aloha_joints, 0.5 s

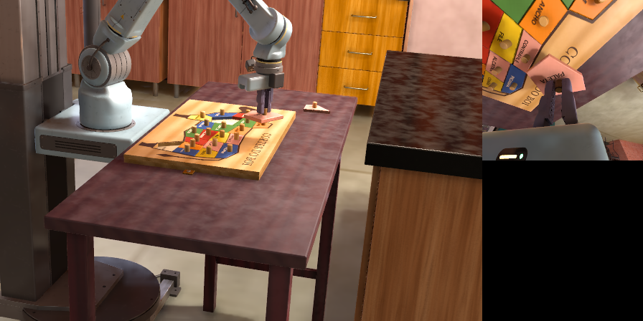R joints 15 30 -3 98 -14 61 2, 549 -155 100, 0 1 -100, 62 79 1, 11. Torso joints 467. Base. Camera 846 -1803 575, -20 92 -35, 97 23 5
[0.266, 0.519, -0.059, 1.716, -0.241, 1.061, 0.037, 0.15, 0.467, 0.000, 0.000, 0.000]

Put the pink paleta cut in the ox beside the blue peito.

[0.185, 0.312, 0.030, 2.106, -0.239, 0.849, -0.033, 0.12, 0.467, 0.000, 0.000, 0.000]
